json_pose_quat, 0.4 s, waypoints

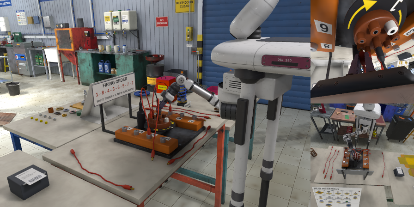R 747 -57 150, 43 45 -78, -72 69 0, 16. Base. Camera -256 992 662, 67 -68 -31, -72 -69 -4
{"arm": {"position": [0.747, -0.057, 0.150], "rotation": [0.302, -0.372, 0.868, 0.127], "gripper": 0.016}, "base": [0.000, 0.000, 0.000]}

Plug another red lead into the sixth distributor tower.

{"arm": {"position": [0.747, -0.057, 0.145], "rotation": [0.300, -0.372, 0.869, 0.128], "gripper": 0.000}}
